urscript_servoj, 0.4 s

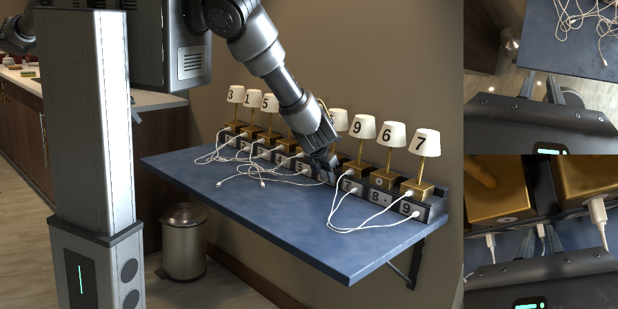R joints 29 26 -35 64 -21 -53 71, 640 -361 39, 48 -18 -86, -34 -94 0, 25. L joints 30 73 -66 130 -29 -41 89, 411 332 199, 53 -22 -82, -39 -92 0, 25. Torso joints 923. Base. Camera -753 -725 604, 83 45 -33, 49 -87 3
servoj([0.5076, 0.4498, -0.6118, 1.1124, -0.3725, -0.9193, 1.2330]) # right
rq_move(197) # right
servoj([0.5314, 1.2671, -1.1566, 2.2696, -0.5073, -0.7169, 1.5464]) # left
rq_move(197) # left
set_torso([0.923])
set_base([0.000, 0.000, 0.0000])

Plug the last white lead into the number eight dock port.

servoj([0.3906, 0.5025, -0.4967, 1.4432, -0.5444, -1.1245, 1.3680]) # right
servoj([0.5303, 1.2672, -1.1566, 2.2691, -0.5053, -0.7168, 1.5446]) # left
set_base([0.000, 0.000, 0.0001])
